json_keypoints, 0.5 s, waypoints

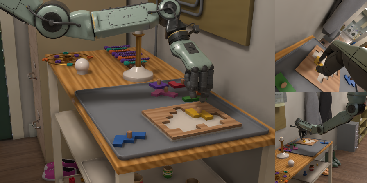R 694 -456 66, 2 -3 -100, -7 -100 3, 10, tips 19 36 148, 21 76 150, 8 53 89, -13 48 79. Camera -84 -1263 478, 54 77 -34, 82 -57 1
{"arm": {"points": [691.5, -452.3, 186.3, 694.7, -441.6, 65.9, 692.5, -471.2, 66.9], "thumb": [19.2, 35.9, 148.2], "index": [20.8, 76.3, 149.9], "middle": [8.2, 52.9, 89.2], "ring": [-13.5, 48.3, 79.5]}}

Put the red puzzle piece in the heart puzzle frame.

{"arm": {"points": [789.2, -298.1, 186.8, 782.8, -284.3, 66.8, 796.0, -311.3, 66.7], "thumb": [19.3, 35.5, 148.2], "index": [20.8, 77.1, 149.9], "middle": [8.1, 52.9, 89.3], "ring": [-13.5, 48.4, 79.0]}}
